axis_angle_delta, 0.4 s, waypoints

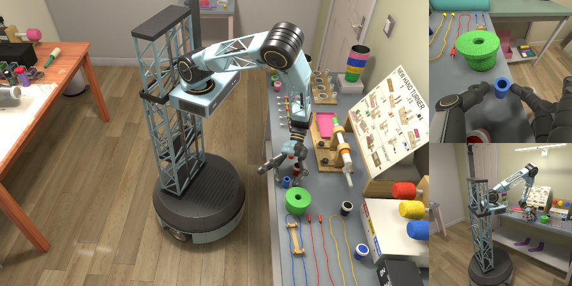R 585 -168 34, 11 -79 -60, -99 -16 2, 43, tips 0 -35 176, 30 123 158, 0 31 178, -30 120 161. Base. Camera 743 -1064 1132, -35 62 -70, 88 47 -3

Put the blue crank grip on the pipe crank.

position: 0.0 0.0 0.0; rotation: 0.68 -0.31 0.67 0.1; gripper: 4.1; thumb: 0.0 0.2 0.1; index: 0.0 0.1 -0.2; middle: 0.0 -0.2 0.1; ring: 0.0 0.4 -0.4
base: 0.0 0.0 0.0
